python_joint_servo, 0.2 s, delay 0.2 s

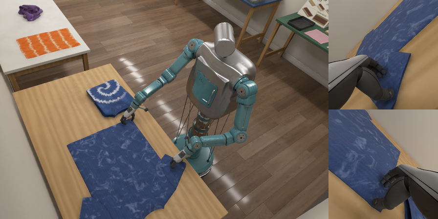R joints 28 14 -21 60 12 -45 15, 559 -243 16, 0 0 -100, 100 1 0, 46, tips 15 16 125, 21 77 125, 4 77 125. L joints 10 25 -29 90 5 -52 35, 452 231 16, 1 0 -100, -100 -1 -1, 45, tips 15 -17 124, 21 -77 126, 4 -77 125. Torso joints 435. Base. Camera 1140 779 1504, -44 -50 -75, -82 56 12
right.servo_j([0.487, 0.237, -0.368, 1.056, 0.209, -0.784, 0.255])
right.gripper.move(0.046)
right.move_thumb(0.015, 0.016, 0.125)
right.move_index(0.021, 0.077, 0.125)
right.move_middle(0.004, 0.077, 0.125)
left.servo_j([0.169, 0.440, -0.508, 1.577, 0.092, -0.912, 0.604])
left.gripper.move(0.045)
left.move_thumb(0.015, -0.017, 0.124)
left.move_index(0.021, -0.077, 0.126)
left.move_middle(0.004, -0.077, 0.125)
torso.move(0.435)
base.move(0.000, 0.000, 0.000)

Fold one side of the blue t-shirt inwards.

right.servo_j([0.489, 0.236, -0.369, 1.046, 0.211, -0.783, 0.252])
right.gripper.move(0.012)
right.move_thumb(0.016, 0.038, 0.120)
right.move_index(0.021, 0.062, 0.123)
right.move_middle(0.004, 0.068, 0.123)
left.servo_j([0.169, 0.438, -0.509, 1.570, 0.094, -0.910, 0.603])
left.gripper.move(0.019)
left.move_thumb(0.016, -0.036, 0.121)
left.move_index(0.021, -0.064, 0.123)
left.move_middle(0.004, -0.070, 0.124)
